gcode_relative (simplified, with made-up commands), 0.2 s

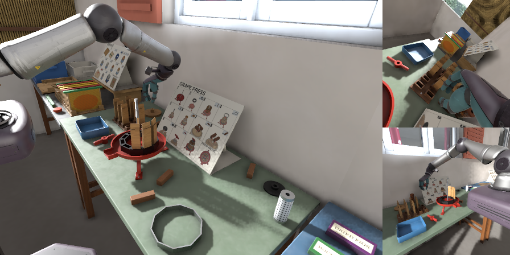R 635 181 192, -2 4 -100, -22 97 5, 17, tips 15 31 124, 24 62 125, 6 62 125, -10 40 66, -21 39 59. Base. Camera 160 -727 569, 56 69 -46, 79 -61 5

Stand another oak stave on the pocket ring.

G91 G1 X-4.4 Y44.0 Z-8.6 A-0.1 B-0.1 C-4.4 S16.5
